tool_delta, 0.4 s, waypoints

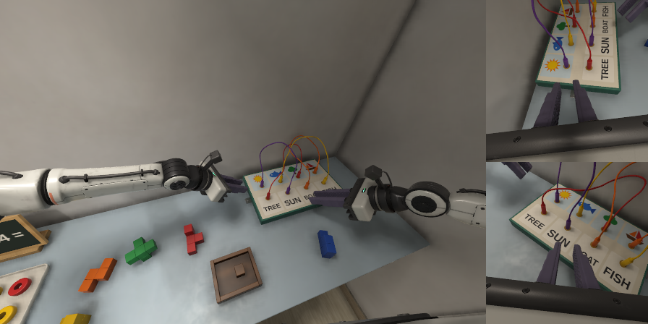R 250 473 320, -53 70 48, 68 1 73, 24. L -7 471 366, 60 69 40, 54 1 -84, 24. Base. Camera 568, 0 69 72, 100 0 0

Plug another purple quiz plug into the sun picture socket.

R515499419500500500500 L513500417499500500500 B500500500
